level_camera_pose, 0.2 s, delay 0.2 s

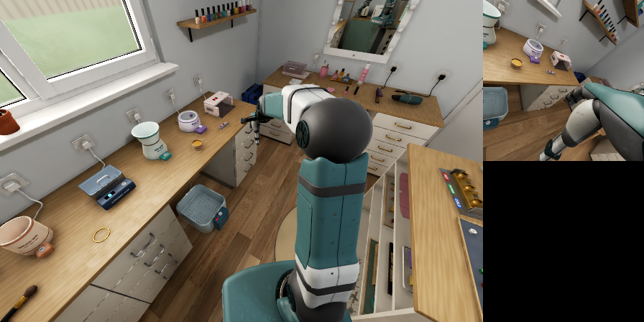R 60 512 654, 0 100 0, -13 0 99, 96, tips 15 -12 123, 21 106 124, 4 106 125. Base. Head -7 47. Camera 771, 0 73 69, 100 0 0
R515628413500600500487500599096t500500500i500500500m500500500 B500500500 E500500

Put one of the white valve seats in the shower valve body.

R512627412501600500487500599096 B558498458
